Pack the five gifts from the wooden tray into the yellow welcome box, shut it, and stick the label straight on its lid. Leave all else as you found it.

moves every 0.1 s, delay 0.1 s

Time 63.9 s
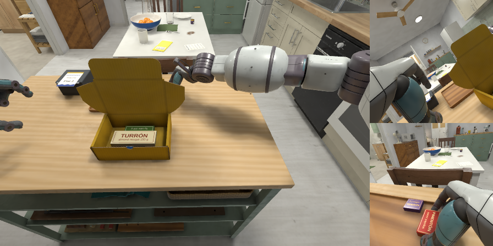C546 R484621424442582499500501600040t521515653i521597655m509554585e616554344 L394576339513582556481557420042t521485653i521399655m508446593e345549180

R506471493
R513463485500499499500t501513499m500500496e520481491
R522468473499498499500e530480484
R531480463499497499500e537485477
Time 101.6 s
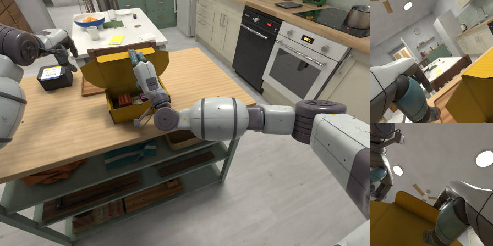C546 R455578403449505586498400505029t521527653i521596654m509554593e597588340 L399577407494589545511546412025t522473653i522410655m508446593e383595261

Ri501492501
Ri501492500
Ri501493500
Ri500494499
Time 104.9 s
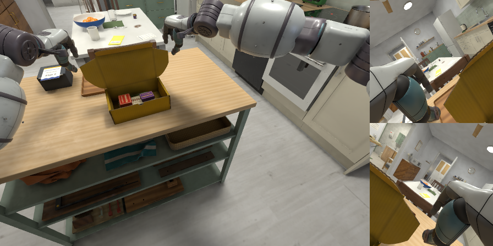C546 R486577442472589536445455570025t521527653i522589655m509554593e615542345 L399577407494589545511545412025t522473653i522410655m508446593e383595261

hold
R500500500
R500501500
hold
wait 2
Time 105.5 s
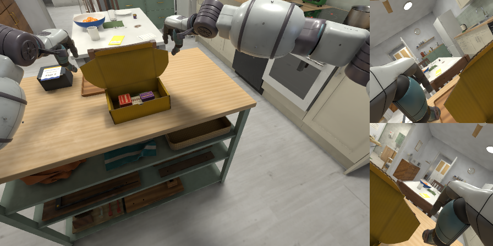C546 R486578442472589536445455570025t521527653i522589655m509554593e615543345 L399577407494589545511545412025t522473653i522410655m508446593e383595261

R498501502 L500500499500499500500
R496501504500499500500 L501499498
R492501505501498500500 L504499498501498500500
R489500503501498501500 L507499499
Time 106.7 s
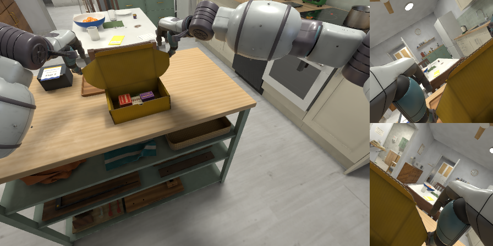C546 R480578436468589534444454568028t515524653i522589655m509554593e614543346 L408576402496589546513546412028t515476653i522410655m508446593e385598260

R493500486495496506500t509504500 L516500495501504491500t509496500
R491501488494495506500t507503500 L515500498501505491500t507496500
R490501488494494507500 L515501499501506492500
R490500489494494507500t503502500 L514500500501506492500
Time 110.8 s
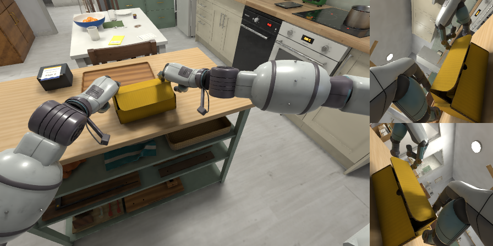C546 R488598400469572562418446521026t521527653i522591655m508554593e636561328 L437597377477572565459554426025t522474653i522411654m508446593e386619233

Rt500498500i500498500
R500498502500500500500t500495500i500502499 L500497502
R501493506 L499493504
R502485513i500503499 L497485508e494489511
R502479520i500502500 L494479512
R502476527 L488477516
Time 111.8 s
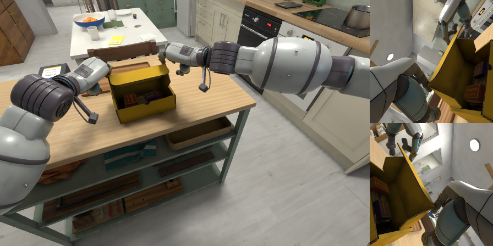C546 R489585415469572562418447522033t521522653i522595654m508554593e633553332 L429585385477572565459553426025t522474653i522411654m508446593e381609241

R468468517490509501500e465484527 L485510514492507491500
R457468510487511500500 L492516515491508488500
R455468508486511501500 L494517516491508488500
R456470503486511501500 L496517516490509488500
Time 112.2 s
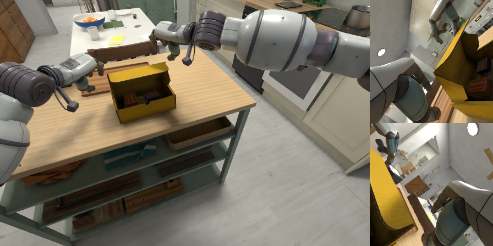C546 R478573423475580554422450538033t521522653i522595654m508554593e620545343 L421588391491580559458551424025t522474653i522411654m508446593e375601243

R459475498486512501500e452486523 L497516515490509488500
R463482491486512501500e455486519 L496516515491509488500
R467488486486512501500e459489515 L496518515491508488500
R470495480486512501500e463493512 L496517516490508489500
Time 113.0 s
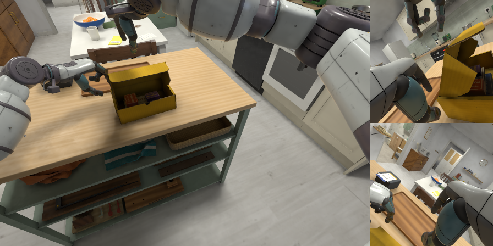C546 R450563411486596523444473578033t521522653i522595654m508554593e586537356 L420603403532589532455544422025t522474653i522411654m508446593e381594259

R485516462487510501500e479502504 L507519506496504495500
R489512469490508500500 L508515501498502498500
R493507479493505500500 L506509499
R497504489496502500500 L502503499
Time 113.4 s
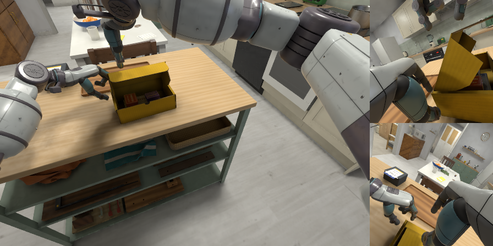C546 R444568395487599507457488589033t521522653i522595654m508554593e578538358 L423611406542588523454542422025t522474653i522411654m508446593e386595265

hold
hold
hold
R502505495 L501500499
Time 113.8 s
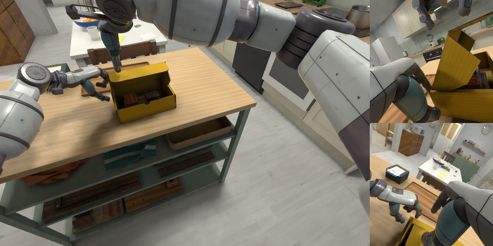C546 R444570392487599504458491590033t521522653i522595654m508554593e577539358 L423611406542588523454542422025t522474653i522411654m508446593e387595265

R504510490 L501501497
R506516486 L502501495
R506520485 L502501495
R506522486502500501500 L501501496
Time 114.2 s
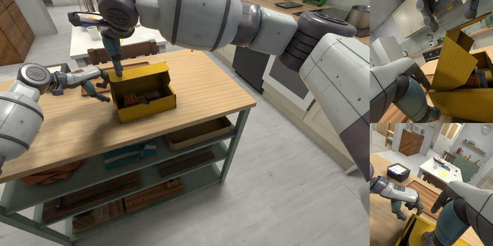C546 R445573389487599504458491590033t521522653i522595654m508554593e579541358 L424612404542588523454542422025t522474653i522411654m508446593e386596264

R506520488504500502500e511509497 L500501497
R506519488505500502500
R505518488506500503500
R504517490510500505500
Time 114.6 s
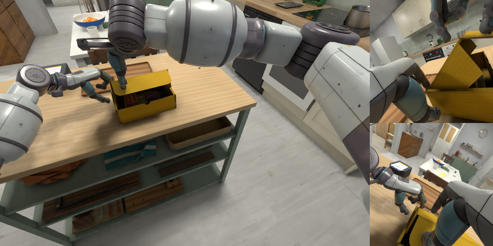C546 R448581383485598509459486590033t522522653i522595654m508554593e583545356 L424612403542588523454542422025t522474653i522410654m508446593e386597262

R504516492515500506500
R503513494517500507500e512518494
R502512495517500508500e511518494
R501510497517500508500e509520494 Li500502501
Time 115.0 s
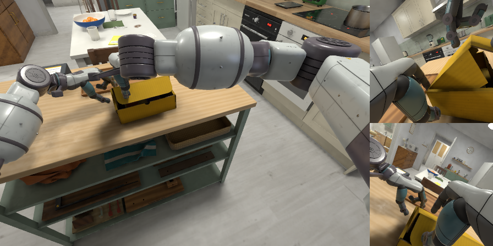C546 R449588380477594526461466585033t522522653i522595654m508554593e588553354 L424612403542588523454542422025t522474653i522410654m508446593e386597262

R501510498517500508500e507521494
R500509500518500508500
R500509501518500508500
R500508502518500508500 Li500503499
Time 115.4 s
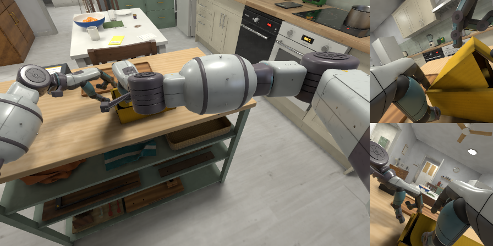C546 R449590380466581548466442574033t521521653i522595654m508554593e592561352 L424612403542588523454542422025t522474653i522410656m508446593e386597263

R499507503517500507500e502521493
R499507504514500506500e500516495
R498505504510500505500
R499504503506500503500
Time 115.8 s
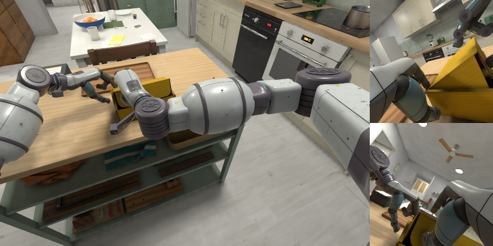C546 R448592381460567563472426561033t521521653i522595654m508554593e593569350 L424612403542588523454542422025t522474653i522411655m508446593e386597263

Rt500501501
hold
hold
Rt500501500 Li500503499
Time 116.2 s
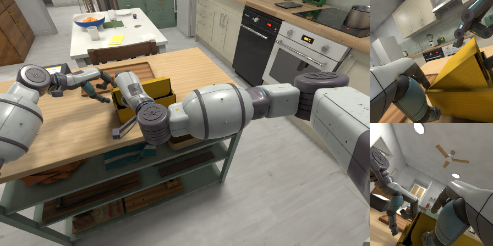C546 R448592381457561567475421556033t521521654i522595654m508554593e593571349 L424612403542588523454542422025t522474653i522410655m508446593e386597263

Rt500502500
R500502502501501500500t500501499i500497500
R500504501502501500500i500493500
R500507500503500501500t500502499i500497500
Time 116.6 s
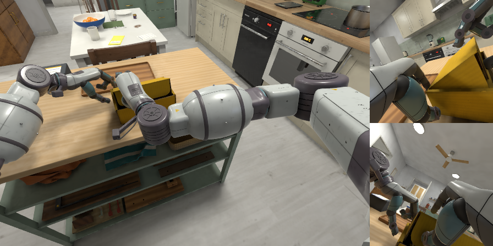C546 R448593381457561567475421555032t521522654i522594654m508554593e593571349 L424612403542588523454542422025t522474653i522411654m508446593e386597263

R501510499505500502500t500506500i500497500m500500499
R502513498506500503500t500508500i500497500m500500497
R502515496506500502500t500508499i500496499m500500497e500511496
R502512496499500499500t501507499i501494499m500500497e500502499
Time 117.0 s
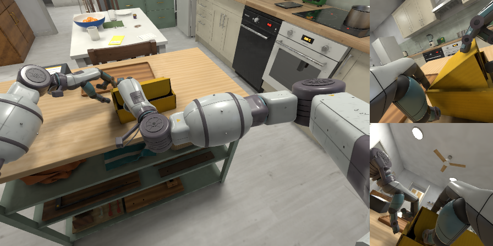C546 R449596380456555571477416550023t522529653i522589654m508554591e593575347 L424612403542588523454542422025t522474653i522411654m508446593e386597263

R502507496490501495500t500508499i501492499m500500498e501493502
R502502497484501493500t500505499i501493499m500500498e501486505
R502502496482500492500t500503500i500496500
R502505496483500493500i500496500 Li500502500
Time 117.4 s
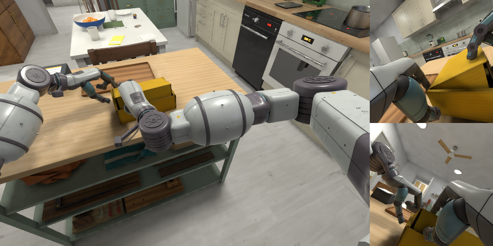C546 R450600378459565564473424559018t522533652i522587654m508554588e593574348 L424612403542588523454542422025t522474653i522411654m508446593e386597263

R502508496485500493500e499487504
R502513496489500495500t500502500i501494499m500500501e499493502
R502515497494500497500i501494499 Li500501500
R502517497t500502500m500501500
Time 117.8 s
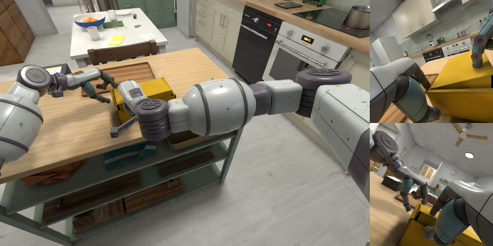C546 R451604375466581548466442574015t522535652i522587654m508554588e593569349 L424612403542588523454542422024t522474653i522412654m508446593e386597263

R501510499t500495501i500499501m500500503
Rm500499504 Li500500501
Rm500500504 Li500499500
R500500500
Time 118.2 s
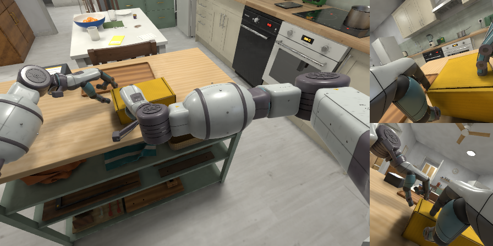C546 R451608375467581548466443574018t522532653i523586655m509553591e593571349 L424612403542588523454542422025t522474653i522411655m508446593e386597263

R500503500m500501501
R500506501i500499499
R500508501
R500508500
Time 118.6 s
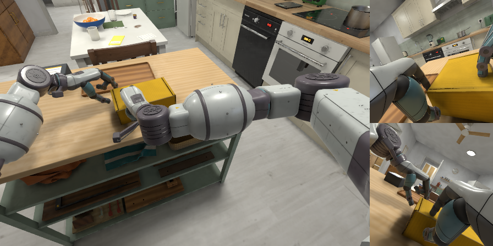C546 R452609375467581548466442574019t522531653i523586655m509554593e593572348 L424612403542588523454542422025t522474653i522411655m508446593e386597263

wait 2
R499505502i500496500
Ri500495500
Rt500501500i500498500 Lt500499500
R500501501t500504500i500500499 L495498501
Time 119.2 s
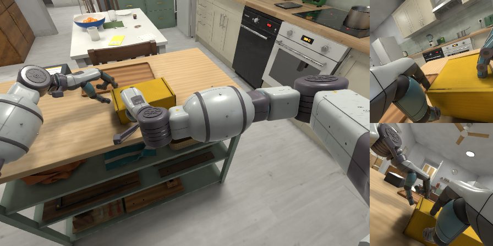C546 R451610375466581549466442574020t522531653i522588655m509554593e593573348 L424612403542588523454542422025t522474653i522411655m508446593e386597263

R501495499t500505500 L488494501t500495499i500504499m500500499
R503481500497499500500i500499500e506485503 L476489501501497499500t500491499i501508499m500500496
R506467502496497500500t500504500i500502500e513474504 L464485501502493498500t500488498i501511498
R510467511492494500500 L457486502503488497500t500501501i500498501m500500501
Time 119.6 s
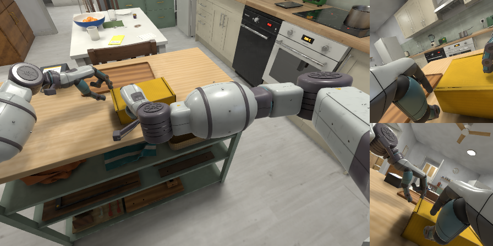C546 R452607374466582547466443575016t522535653i522588654m509554593e594571348 L419610403542588524455543421019t522469653i523414654m509446591e384595262

R513479521488491500500t500503500 L458492504504484497500i499496501
R516489531486490501500t499503500 L461497506505481496500i499496501
R516493534485489501500t499503500i499501500 L461497507506481496500t500502500m500500501
R515495534485489501500t499503500e522470495 L461496507506481496500
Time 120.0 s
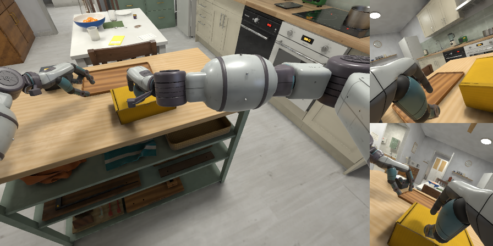C546 R458597383462588528456456578013t522539653i522590654m509554593e605559348 L399605406539583539478550416019t522469654i522414654m509446592e380596256

R514494533485489501500t500504500i500501500e516470497 L461496506506481496500
R514495532485490501500i500501500 L462496505506481497500
R514495531486490501500t500504500 L464497506505482497500e495503488
R514495532487490501500t500502499i500497500e501482501 L465495507505483497500
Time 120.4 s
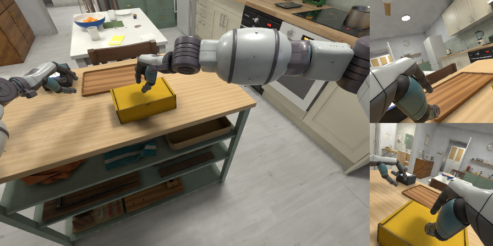C546 R463595395459591502444473578009t521543653i522591654m509554593e613548346 L383603409530578555503557418019t522469653i522414654m509446592e378599249

R513496532487491501500t501512496i501486498m500500497e496497502 L467496507505483497500
R512498531487491501500t500501500i500499500m500500501e492512503 L467498507505483497500
R512497531486491501500i500499501m500500501e486518505 L465497507506482497500
R513498531486490500500i500500501 L463496508506481496500
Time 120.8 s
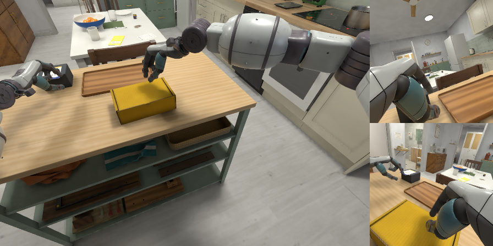C546 R468594407459589480434486574000t522549652i523585654m509554592e611546347 L368602412520573566525561425019t522469653i522414654m509446592e377601247

R512497529487490500500 L464495508505481496500
R510498525488491501500i501495500 L468497507504483497500
R507498518491494501500i500496500 L477499505503487499500
R504499511495496500500i500496500 L486500503502492500500
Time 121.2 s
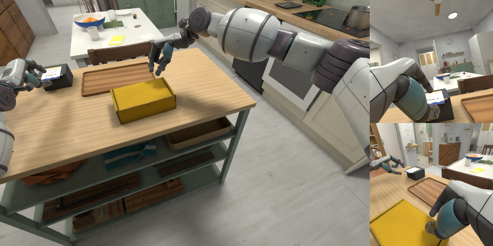C546 R473592418463583458425499566002t521546653i523582655m509554593e602551350 L353600415507567574546564438019t522469653i522414654m509446592e386608251

R502499504i500496500 L494499502502496500500
Ri501496500 L498499500501498500500
Ri501496500
Ri500496500
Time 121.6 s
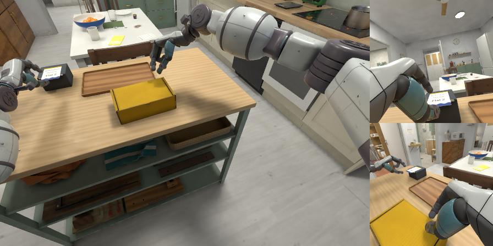C546 R474592420464582455423501564000t521546653i523578655m509554593e598552352 L350600416503566575549564441019t522469653i522414654m509446592e391611254

Ri500496500
Ri500496500
Rt501507498i501493498m500500499 L500501501
Rt502518494i503484494m500500496 L499505505
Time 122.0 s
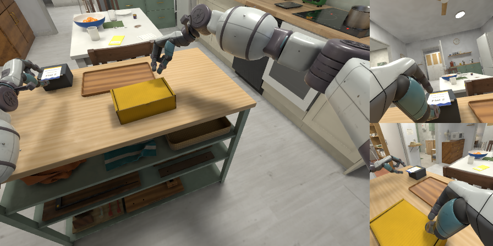C546 R474592420464582455423501564000t521546653i524572655m509554593e598552352 L350600416503566575549564441019t522469653i522414654m509446592e391611254

Rt500499500i500501500m500500501 L497511510
Rt500503499i501496499m500500499 L495518516
Rt500497501i500501501m500500496 L493520520
Rt500502499i500497499m500500496 L493515521
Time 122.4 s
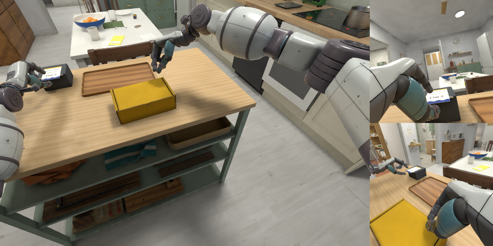C546 R474592420464582456423501564000t522550652i525568653m509554591e598552352 L349605421503566575549564441019t522469653i522414654m509446592e391609257

Rm500500496 L493506518
Rt500498501i500502501m500500505 L495501513
Rt500499501i500501501m500500503 L496501508
Rm500500501 L498500504
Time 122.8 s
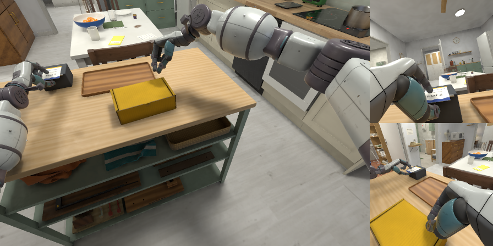C546 R474592420464582456423501564000t522549652i525569654m509554590e598552352 L346608427503566575549565441019t522469653i522414654m509446592e391602263

Rt500497501i500501501m500500502
hold
hold
L501499499t500497500i500501500
L502498499t500494500i501504500
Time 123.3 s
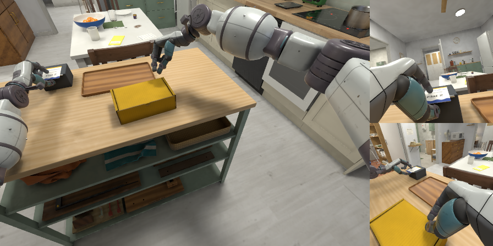C546 R474592420464582456423501564000t521546653i525570655m509554592e598552352 L346608428503566575549564441019t522469653i522414654m509446592e391601264

L502498498
L502498498t499495500i500504500
L501499497t500496500i500504500
L502498498t500496500
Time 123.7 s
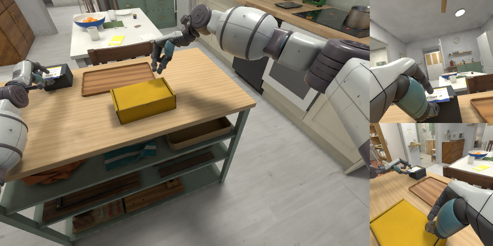C546 R474592420464582456423501564000t521546653i525570655m509554593e598552352 L346607427503566575549564441011t522464653i523418655m509446592e391602264

L502498498t500496500i500504500
L502497498t500496500i501504500
L501498497t500496500
L501497498t500495500i501504500
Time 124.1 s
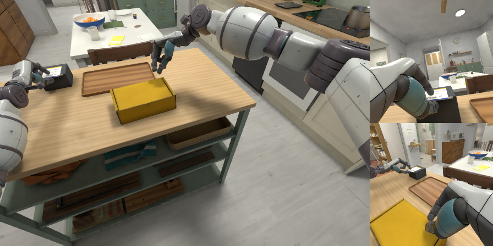C546 R474592420464582456423501564000t521546653i525570655m509554593e598552352 L347607427503566575549564441005t522459653i523422655m509446592e392603263

L502498498t500495500i500504500
L502498498t500495500
Lt500495500i500504500
Lt499495500i500504501
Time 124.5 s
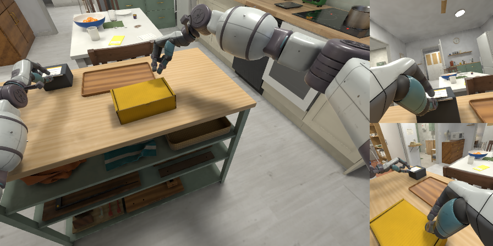C546 R474592420464582456423501564000t521546653i525570655m509554593e598552352 L348606426503566575549564441000t522454653i524427655m509446592e392604262

L500500500i500504501
Lt500499500
Lt500493497i501507497m500500499
Lt501489496i502510495m500501496
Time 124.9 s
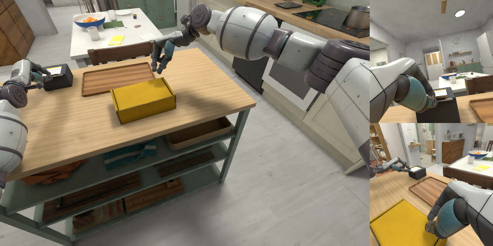C546 R474592420464582456423501564000t521546653i525570655m509554593e598552352 L348605425503566575549565441000t521450654i524430656m509446592e392605262

L500500500t501487495i502512495
L500497500t501488496i502513495m500500496
R500500500 L500494501t501488496i502514495m500500496
L500487503t502487496i503516495m500500496
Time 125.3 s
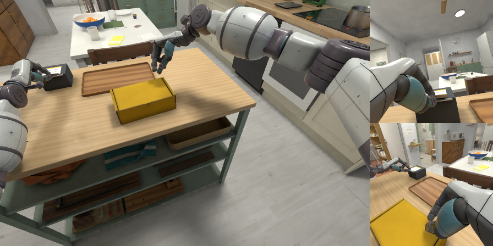C546 R474592420464582456423501564000t521546653i525570655m509554593e598552351 L348605426503566575549565441000t522447653i524430655m509447588e392604262

L500481504t501486495i503517494m500500496
L500474504m500500496
L500468503t501489496i502514495m500500496
L502462501t501494498i501509497m500500496
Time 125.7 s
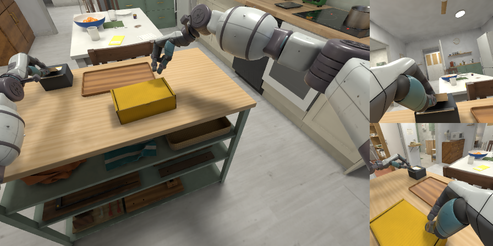C546 R474592420464582456423501564000t521546653i525570655m509554593e598552352 L348598427503566575549564441000t521446653i525431655m509446583e392602264

L507458498t501496499i501507498m500499497
L520462492499500500500
L534469487497500499500t501495498m500498499
L545479483497500499500t501493498i501508497e511519495
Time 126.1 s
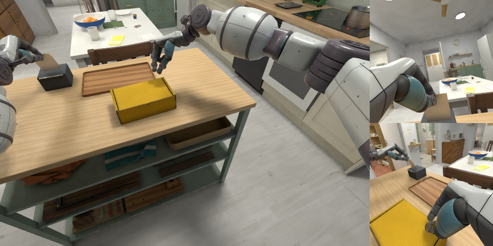C546 R474592420464582455423501564000t521546653i525570655m509554593e598552352 L352582426503566575549564441000t521447653i525431655m509446579e392600266

L550484482497500499500t501492497i501509496e514521494
L551491481497499499500t501490497i502511496e517522495
L551490482498499499500t501489496i502512496
L552492482498500499500t502487496i503514495
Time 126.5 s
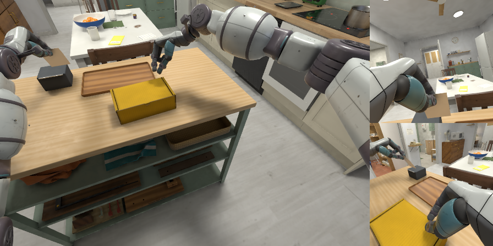C546 R474592420464582455423501564000t521546653i525570655m509554593e598552352 L371574419503569572551561439000t521447653i525431655m509444579e398608264

L553494482t502486495i503516494
L554497483500500500500e521518496
L554500484e510514492
L554502485502500501500e507513490
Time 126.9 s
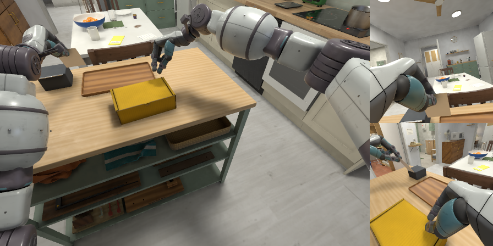C546 R474592420464582455423501564000t521546653i525570655m509554593e598552352 L393571411503570571551560439000t522446653i525431655m509444579e406616263

L554504485503499501500e503511489
L556507487504500502500e508513489
L555508487505500503500e506512489
L555512488506500503500e512515489
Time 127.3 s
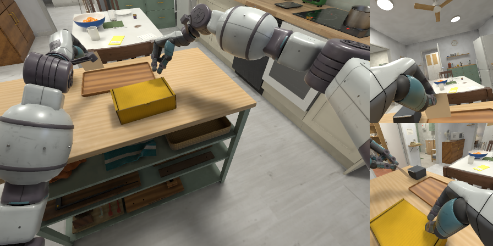C546 R474592420464582455423501564000t521546653i525570655m509554593e598552352 L412571406501567574551563442000t522446653i525431655m509444579e409621259

L553512488507499503500t502488496i502514495e509512490
R500500500 L554513489507500502500t502487495i502516494e506509492
L553513489507500503500e505507494
L551513489506500503500e503504497
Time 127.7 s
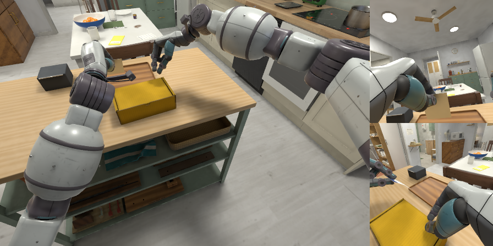C546 R474592420464582455423501564000t521546653i525570655m509554593e598552352 L438576400497559581549571450000t522446653i525431655m509444579e413626254

L547511490506500503500t502488496i502514495e509506498
L535508493505500502500t503486495i503516494e514508498
L523506495503500501500e514508498
L510502498t502491497i502511496e507504499
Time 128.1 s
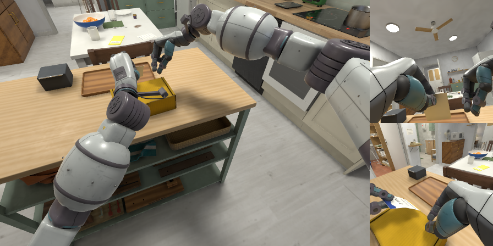C546 R474592420464582456423501564000t521546653i525570655m509554593e598552352 L456580397494552585546577456000t521446653i525432655m509444579e417630253

Lt501495499i500507498e502501500
hold
hold
L498504502t502495498
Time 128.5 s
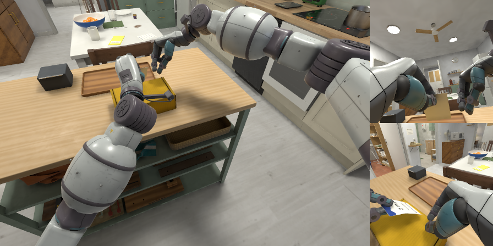C546 R474592420464582456423501564000t521546653i525570655m509554593e598552352 L460581396494551586545578457000t521447653i524431655m509444579e419630253

L496507503500499499500
L496513502500498499500
L498517500500498499500
L501519495499499500500e502507490
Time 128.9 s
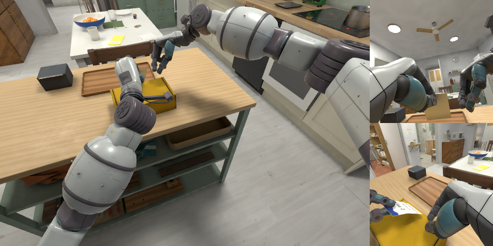C546 R474592420464582456423501564000t521546653i525570655m509554593e598552352 L458583397493551586546578458000t522448653i524431655m509444579e420632252

L503518491498499499500e500506490
L504517489495500498500
L505517490493500497500
L504518492490500496500t502493497
